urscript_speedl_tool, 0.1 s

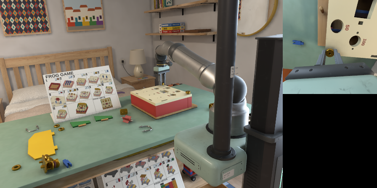R 120 385 1480, 0 100 -1, -76 -1 -65, 26. Base. Camera 502, -2 29 96, 100 7 0

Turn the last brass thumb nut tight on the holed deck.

speedl(in_tool([0.000, -0.001, 0.000, -0.07, -0.01, 0.03]), a=5)
rq_move(171)
set_base([0.000, 0.000, 0.00])
